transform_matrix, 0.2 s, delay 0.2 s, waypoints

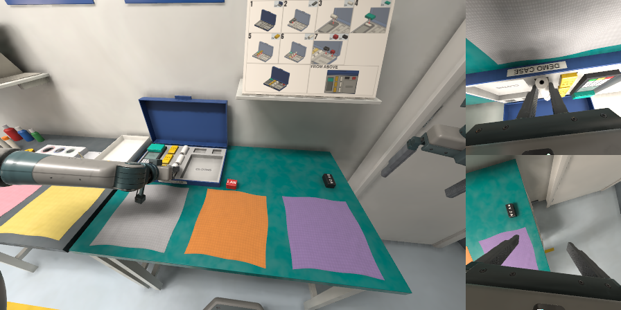R 479 -471 209, 15 -7 -99, -42 -91 0, 128. L 605 327 49, 76 -1 -65, 0 100 0, 28. Base. Head 6 40. Camera 138 9 549, 76 8 -65, 11 -99 0
right matrix: 0.893 -0.423 0.151 0.479 -0.417 -0.906 -0.074 -0.471 0.168 0.003 -0.986 0.209; gripper: 0.128
left matrix: -0.645 0.004 0.764 0.605 -0.001 1.000 -0.005 0.327 -0.764 -0.004 -0.645 0.049; gripper: 0.028
base: 0.000 0.000 0.000
head: 0.106 0.699

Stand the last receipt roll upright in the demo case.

right matrix: 0.894 -0.421 0.155 0.479 -0.415 -0.907 -0.072 -0.472 0.171 0.000 -0.985 0.209
left matrix: -0.647 0.001 0.763 0.605 -0.006 1.000 -0.006 0.327 -0.763 -0.009 -0.647 0.049; gripper: 0.038
head: 0.105 0.697
